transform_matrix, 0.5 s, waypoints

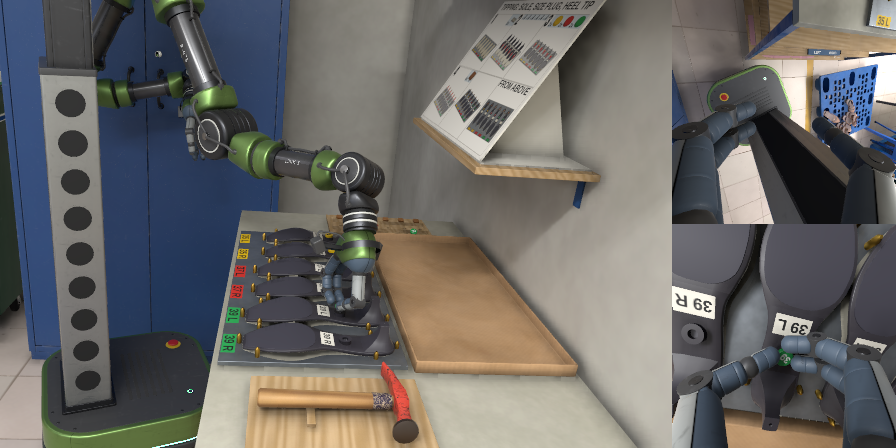R 276 -755 836, -19 9 -98, 1 100 9, 5, tips 0 -13 130, 12 6 130, -12 13 131. L 197 26 932, -3 -42 -91, -43 -81 39, 58, tips 0 39 146, 12 -37 147, -12 -37 147. Base. Camera -158 -1576 1321, 43 84 -33, 90 -42 9
right matrix: -0.981 0.008 -0.195 0.276 -0.010 0.996 0.092 -0.755 0.195 0.092 -0.977 0.836; gripper: 0.005; thumb: 0.000 -0.013 0.130; index: 0.012 0.006 0.130; middle: -0.012 0.013 0.131
left matrix: 0.904 -0.428 -0.028 0.197 -0.399 -0.814 -0.422 0.026 0.158 0.393 -0.906 0.932; gripper: 0.058; thumb: 0.000 0.039 0.146; index: 0.012 -0.037 0.147; middle: -0.012 -0.037 0.147
base: 0.000 0.000 0.000

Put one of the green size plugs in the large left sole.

right matrix: -0.996 0.009 -0.092 0.277 -0.011 0.977 0.214 -0.753 0.092 0.214 -0.972 0.831; gripper: 0.000; thumb: 0.000 -0.011 0.129; index: 0.012 0.007 0.130; middle: -0.012 0.008 0.129
left matrix: 0.904 -0.427 -0.029 0.197 -0.398 -0.814 -0.424 0.025 0.158 0.394 -0.905 0.932; index: 0.012 -0.038 0.147
